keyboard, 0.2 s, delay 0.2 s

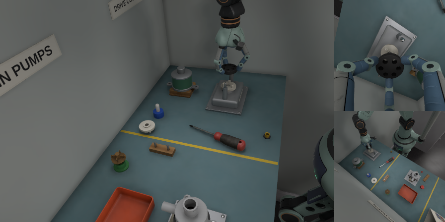R 170 454 799, 1 100 -1, -93 1 38, 51, tips 0 -33 146, 30 17 146, -29 16 146. Base. Camera 1473, -7 62 78, 99 11 0

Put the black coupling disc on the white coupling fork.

> d1 f13 s1 x15
